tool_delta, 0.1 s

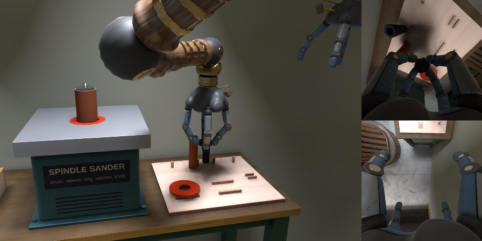R 494 93 982, -11 99 0, 51 5 86, 195, tips 0 -110 179, 109 0 179, 0 109 179, -109 0 179. L 87 350 930, 0 100 0, 100 0 -1, 36, tips 0 28 178, 30 0 178, 0 -27 178, -30 0 178. Base. Camera 475, 1 29 96, 100 -2 0

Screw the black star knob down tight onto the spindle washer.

R500500500t500500500m500500500 L491472463500500485486t500488494i479500489m499520490r521499489 B500500500
